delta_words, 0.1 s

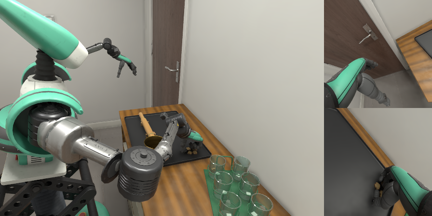R 137 566 723, 0 100 0, 80 0 60, 16, tips 17 26 106, 17 69 108, 6 44 74, -10 40 66, -21 39 60. L -219 365 1233, 0 100 0, -85 0 -53, 96, tips 15 12 123, 21 -104 125, 4 -107 126, -13 -107 122, -28 -103 103. Base. Camera 1387, 1 44 90, 100 -2 0

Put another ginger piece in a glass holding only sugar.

R down 5 tipaway 0 close 7t500505500i500496500m500500499r500500500l500500500 L right 0t500499500i500498500m500500500r500501500l500498499 B500500500
